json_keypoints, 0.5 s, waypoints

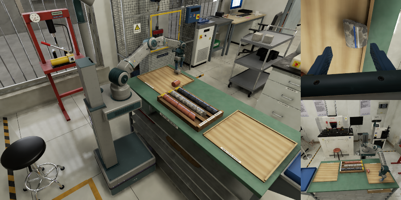R 741 125 93, 0 0 -100, 97 23 0, 68. Base. Camera -337 -1059 886, 42 68 -60, 84 -54 -1
{"arm": {"points": [741.0, 124.8, 212.6, 697.8, 115.3, 92.6, 783.7, 135.3, 92.6]}, "base": [0.0, 0.0, 0.000]}

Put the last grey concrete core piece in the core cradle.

{"arm": {"points": [745.3, 142.0, 212.9, 702.8, 132.9, 92.7, 788.5, 153.4, 93.1]}}
